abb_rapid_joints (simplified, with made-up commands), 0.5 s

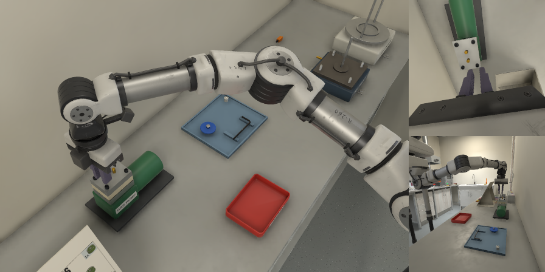R joints 9 108 -99 65 110 -90 144, 822 249 179, 0 -1 -100, -100 0 0, 14. Torso joints 608. Base. Camera 379 533 866, 36 -55 -75, -82 -57 3
MoveAbsJ [9.3,107.9,-99.2,65.0,110.0,-90.0,144.2], v10, fine, tool0;
g_MoveTo 14.3;
Set_torso [608.0];
Set_base [0.0,0.0,0.0];

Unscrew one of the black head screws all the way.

MoveAbsJ [9.5,106.8,-102.8,66.6,110.8,-85.9,165.6], v80, fine, tool0;
Set_base [0.1,0.0,0.0];
